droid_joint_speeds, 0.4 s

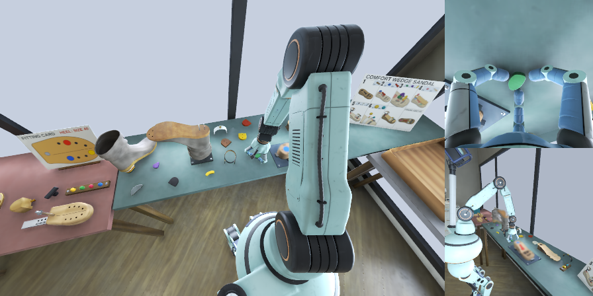R joints 22 36 122 12 16 -36, 351 -152 -1, 0 1 -100, 100 5 0, 38, tips 0 -27 133, 23 13 132, -23 14 132. Torso joints 280. Base. Camera 37 183 717, 51 -21 -84, -38 -93 0

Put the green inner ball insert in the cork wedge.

[0.00, -0.01, 0.00, -0.01, 0.01, 0.00, 0.84, 0.000, 0.007, 0.000, -0.010, -0.005, 0.000, 0.009, -0.005, 0.000, 0.000, 0.000, 0.000, 0.000]
